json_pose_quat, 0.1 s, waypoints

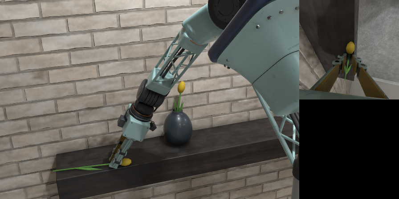R 732 464 1154, 25 43 -87, -97 17 -19, 23. Camera -420 585 1839, 91 -22 -35, -26 -97 -5
{"arm": {"position": [0.732, 0.464, 1.154], "rotation": [0.243, -0.638, 0.726, 0.084], "gripper": 0.023}}

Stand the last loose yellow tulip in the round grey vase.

{"arm": {"rotation": [0.244, -0.638, 0.725, 0.084], "gripper": 0.008}}
